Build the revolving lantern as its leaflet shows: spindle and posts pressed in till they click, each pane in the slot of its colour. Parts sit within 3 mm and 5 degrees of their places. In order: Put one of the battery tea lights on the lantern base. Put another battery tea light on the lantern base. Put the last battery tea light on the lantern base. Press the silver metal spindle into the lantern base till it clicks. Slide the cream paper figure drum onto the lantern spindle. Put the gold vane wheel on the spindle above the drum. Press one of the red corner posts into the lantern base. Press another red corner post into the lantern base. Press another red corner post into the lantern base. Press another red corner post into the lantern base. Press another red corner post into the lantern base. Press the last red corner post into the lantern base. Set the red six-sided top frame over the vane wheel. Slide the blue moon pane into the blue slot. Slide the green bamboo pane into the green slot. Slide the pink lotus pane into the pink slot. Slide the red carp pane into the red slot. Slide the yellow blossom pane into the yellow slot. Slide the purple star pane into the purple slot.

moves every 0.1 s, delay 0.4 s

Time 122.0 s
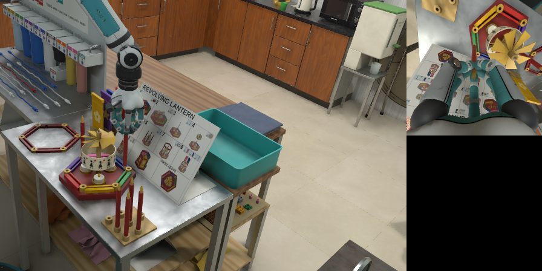C530 R462668539501600500477501597008t500488646i511497646m507509646r493510646l488496646e396530520

R478506525
R482506519
R487508513500499501500
R493511506
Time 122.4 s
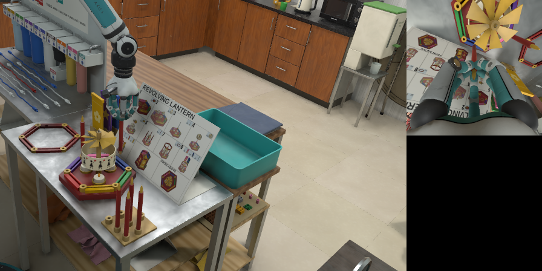C530 R454669556501600499476501597008t500488646i511497646m507509646r493510646l488496646e394530528

R497512501
R499509499501500500500
R500505499
hold
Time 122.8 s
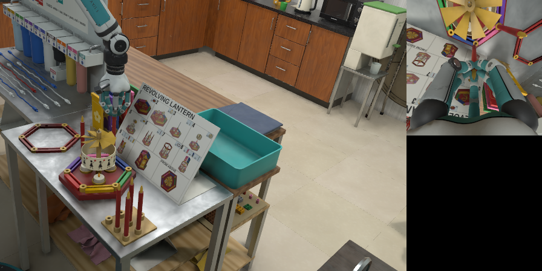C530 R447673566500600499475501597008t500488646i511497646m507509646r493510646l488496646e392532534

R500500499
hold
hold
hold
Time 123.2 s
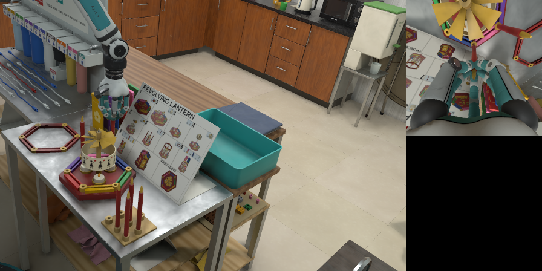C530 R446677567500600499475501597008t500488646i511497646m507509646r493510646l488496646e393533535

hold
hold
R500500498
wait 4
R500501499
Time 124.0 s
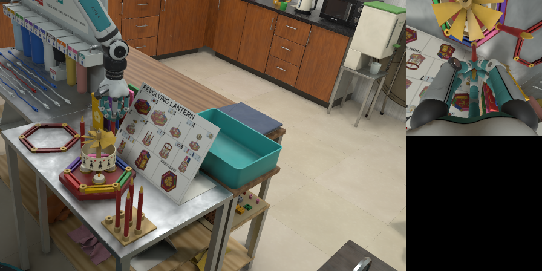C530 R447677566500600499475500597008t500488646i511497646m507509646r493510646l488496646e394534534

R500503499
R499505499
R499505499
R499505499
R500505499
R500505499
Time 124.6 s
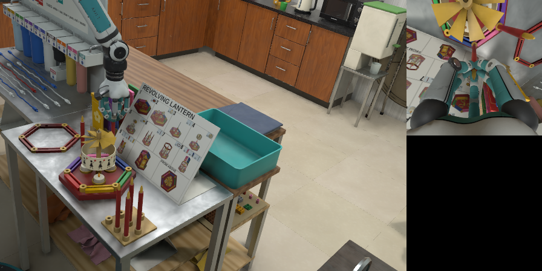C530 R447678566500600499475500597008t500488646i511497646m507509646r493510646l488496646e394534535

R499505499t500517489i476506483m488480484l522509484
R499505499
R499505499
R499505499
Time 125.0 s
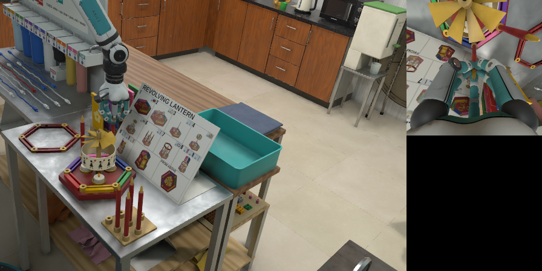C530 R447681566500600499475500597008t500488646i511497646m507509646r493510646l488496646e396536535

R499507498
R499508498
hold
R499505498t500516490i476508483m486481483l522507484
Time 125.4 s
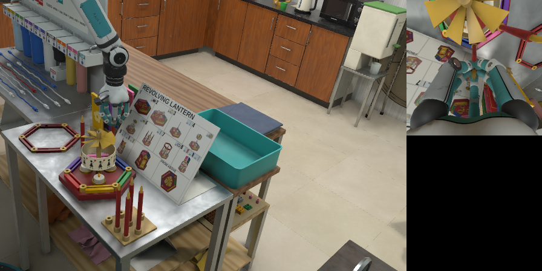C530 R447683566500600500475500597007t500488646i511496646m507509646r493510646l488496646e396537536

R499503498
R499501498
R499498499
hold
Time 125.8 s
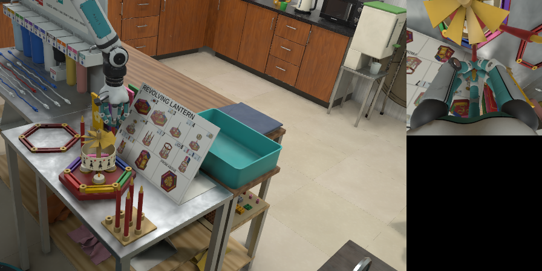C530 R447683566500600500475500597007t500488646i511496646m507509646r493510646l488496645e396537536

R500498499
hold
hold
Rt500511494i483505490m490487490r510486490l515505491
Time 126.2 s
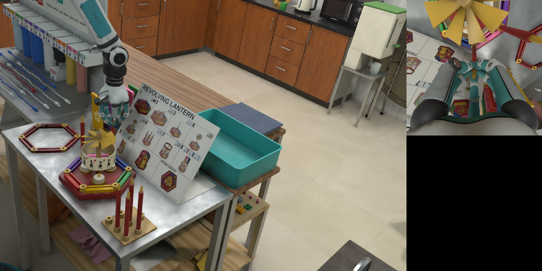C530 R447683566500600499475500597008t500488646i511497646m507509646r493510646l488496645e396537536

Rt500503499i496501498m498497498r503496498l504501498
Rt500499500i500500499m500501500r500501500l499500500
Ri500500499
Rt500499499i500500499m500500499r500500499l500500499
Ri500500499m500500499r499500499l499500499
Rt500497499i503499499m502502499r498502499l497499499
Rt500495500i506498500m503505500r496505500l495498500
Ri506498500m503505500l495498501
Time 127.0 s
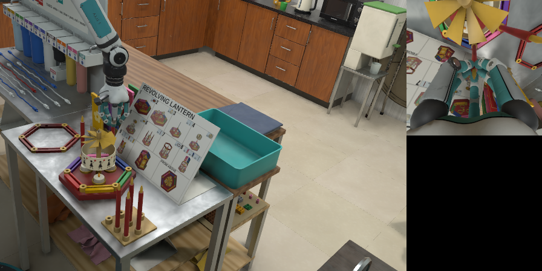C530 R447682566500600499475500597012t500486646i513496647m508511647r492512647l486496646e396537536

R499499499t500497501i503499501m502503501r498503501
Rl499500501
hold
hold
hold
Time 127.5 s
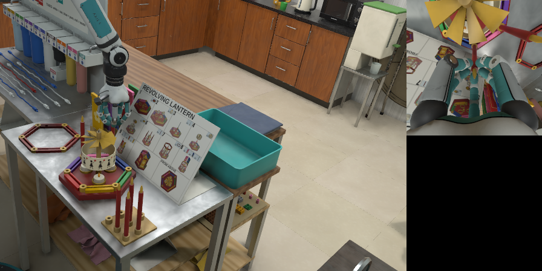C530 R447682566500600499475500597022t500481646i519494646m511516646r489516646l482494646e396537536

R499497499
R499493499
R500488499
R500480499
R500475497
R502476494
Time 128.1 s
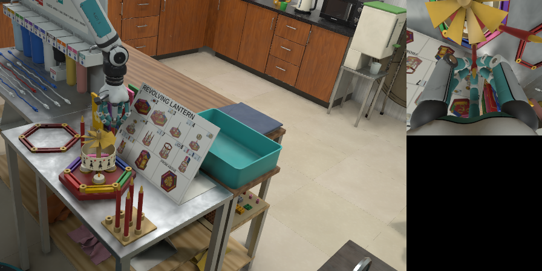C530 R447682566500600499475500597024t500480646i519494647m512516647r488516647l481494646e396536536

R504481486500501500500
R508484474500502500500
R513486463500503500500
R517487454500503500500
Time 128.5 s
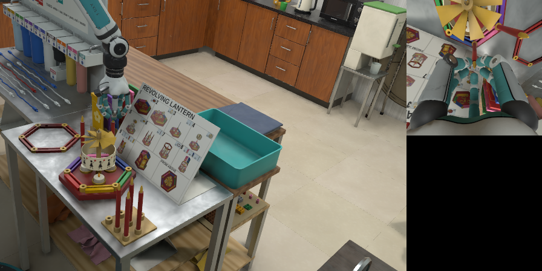C530 R447672565500600500475500597024t500480646i519494647m512516647r488516647l481494646e392530532

R519490448500504500500
R520493446500505500500
R521496446499505500500
R521498447499506500500
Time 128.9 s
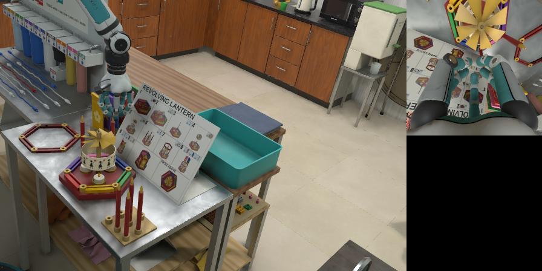C530 R451667554500600500478500598024t500480646i519494647m512516647r488516647l481494646e391527527

R520501447500507499500
R520505447500506499500
R520508447499505500500
R520511450499504500500
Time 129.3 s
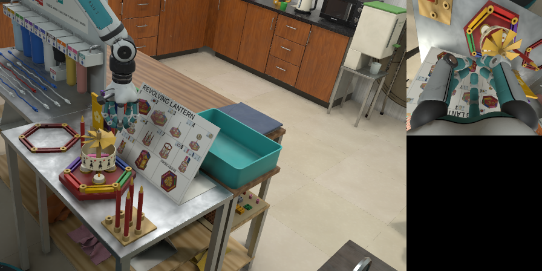C530 R460664528500600500486500599024t500480646i519494647m512516647r488516647l481494646e394526513

R519513454500504499500
R516513460500503499500
R513511466499502500500
R510509474499502500500
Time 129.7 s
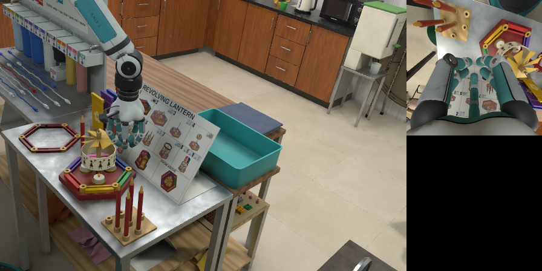C530 R468668505500600500494500600024t500480646i519494647m512516647r488516647l481494646e400530503

R507506480
R503504488
R501502493
hold
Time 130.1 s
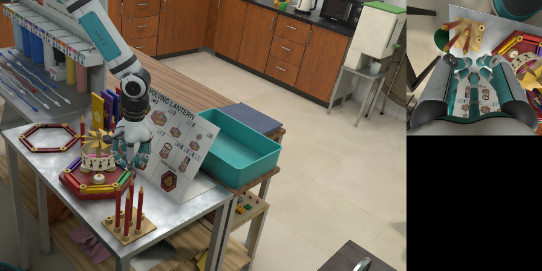C530 R474673491500600500498500600024t500480646i519494647m512516647r488516647l481494646e404535496

R499499499
R499499500
hold
hold
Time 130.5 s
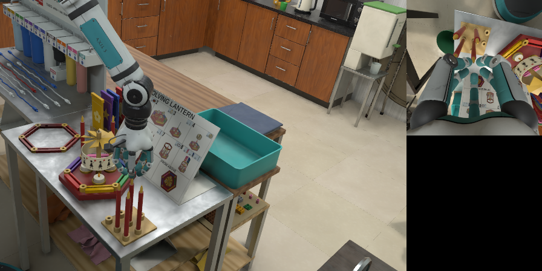C530 R476675486500600500499500600024t500480646i519494647m512516647r488516647l481494646e406538493

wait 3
R497499500
hold
hold
R499502500
R499507499500501500500
R499515499
R499519499
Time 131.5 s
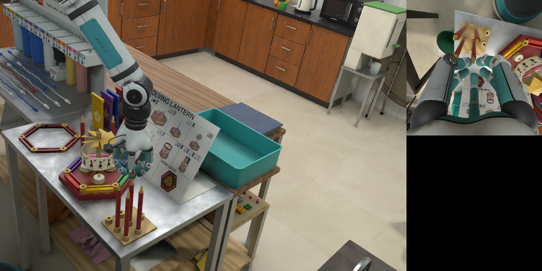C530 R475675487500600500499500600024t500480646i519494647m512516647r488516647l481494646e406538493

R498520500500500499500
R499516500t500501500i498501500m499499500r501498500l501500500
R498511500t500505500i495502500m497496500r503496500l504501500
R499506500i495502500m497496500r503496500l505501500
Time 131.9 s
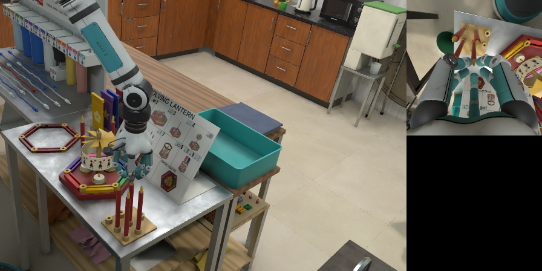C530 R475678486500600500499500600024t500480646i519494647m512516647r488516647l481494646e408540493

Rt500505500i494502500m497496500r503495500l505501500
Rt500505500i494502500m497495500r504495500l505502500
Rt500505500i494502500m497495500r504495500l505502500
R498499500t500500499i498500499m498497500r501499499l501501500
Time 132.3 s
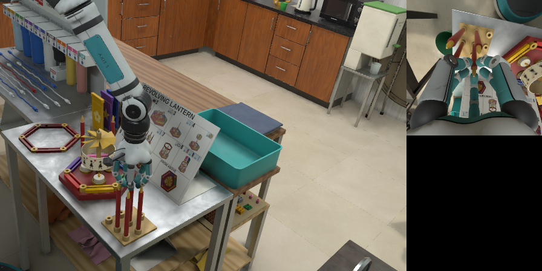C530 R475686486500600500499500600021t500482647i517495647m511515647r489515647l482494647e411544493

Rt500507496i488503493m494491494r507490493l510503494
Rt500514492i479507486m488484487r513483486l519506487
Rt500518488i474509480m485479481r516478481l525508481
hold
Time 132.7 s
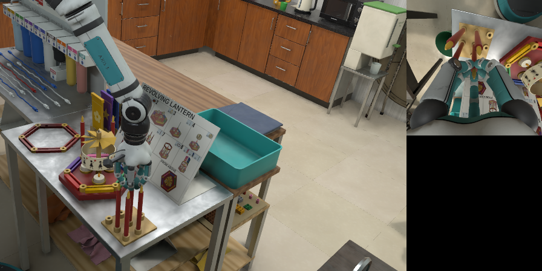C530 R476687486500600500499500600011t500487648i512496649m508511648r492511649l487496648e411545493

R499496500t500517489
R499491500
R498487500
R496485501
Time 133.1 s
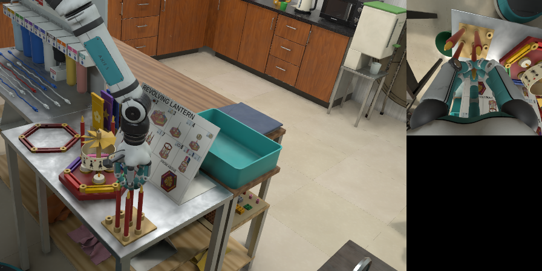C530 R475687486500600500499500600008t500488646i511497647m507509647r493510647l488496646e411545493

R490484505
R482486512
R472486519
R463484525
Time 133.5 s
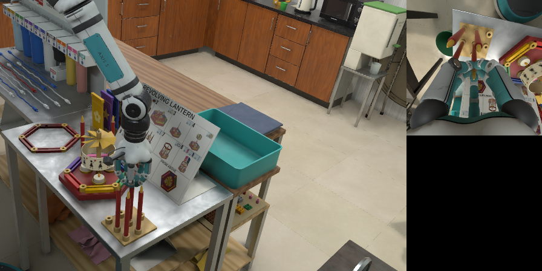C530 R475683486501600500499500600008t500488646i511497647m507509646r493510647l488496646e409542493

R458483529
R455483530500499500500
R454485531
R454486531
